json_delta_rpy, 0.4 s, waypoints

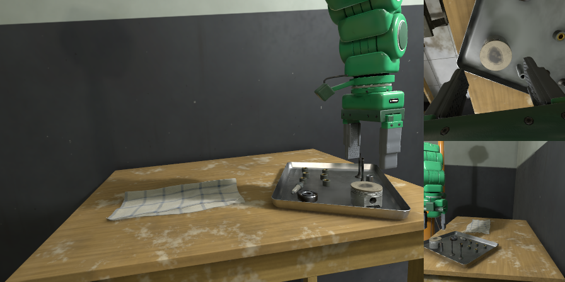R 762 424 852, -1 0 -100, -7 100 0, 74. Camera 415 1 985, 10 98 -16, 99 -12 -8

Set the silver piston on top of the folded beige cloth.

{"arm": {"position": {"x": -0.8, "y": -0.2, "z": -8.7}, "rotation": {"roll": 0.0, "pitch": -0.1, "yaw": 0.1}}}
